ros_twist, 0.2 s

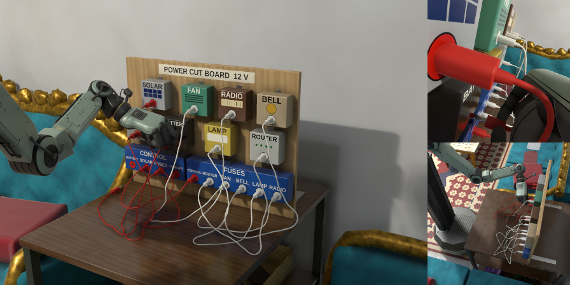R 747 -26 186, 38 -23 -90, -4 -97 24, 0, tips 22 43 128, 24 70 131, 8 54 75, -14 52 67. Base. Camera -471 -949 694, 81 50 -31, 52 -85 -1

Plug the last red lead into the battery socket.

twist: {linear: {x: 0.010, y: 0.000, z: 0.000}, angular: {x: 0.00, y: 0.00, z: 0.00}}
gripper: {position: 0.000}
thumb: {thumb_x: 0.000, thumb_y: 0.000, thumb_z: 0.000}
index: {index_x: 0.000, index_y: 0.000, index_z: 0.000}
middle: {middle_x: 0.000, middle_y: 0.000, middle_z: 0.000}
ring: {ring_x: 0.000, ring_y: 0.000, ring_z: 0.000}
cmd_vel: {linear: {x: 0.000, y: 0.000}, angular: {z: 0.00}}
